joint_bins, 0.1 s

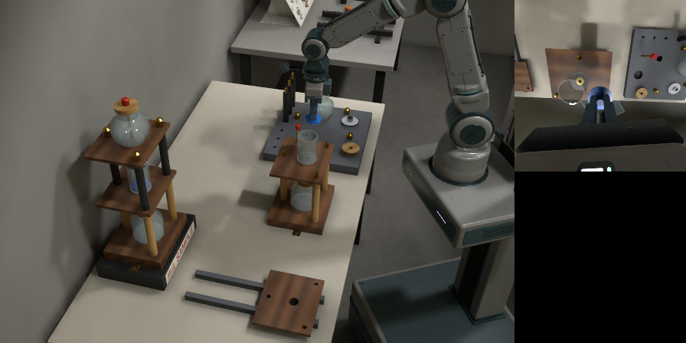R joints 20 13 -11 114 3 53 -9, 429 -209 285, 0 0 -100, -39 -92 0, 11. Torso joints 532. Base. Camera 944 1205 1325, -18 -75 -64, -97 25 -2

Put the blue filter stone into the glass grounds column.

124 128 131 125 128 131 134 15 128 128 128 128
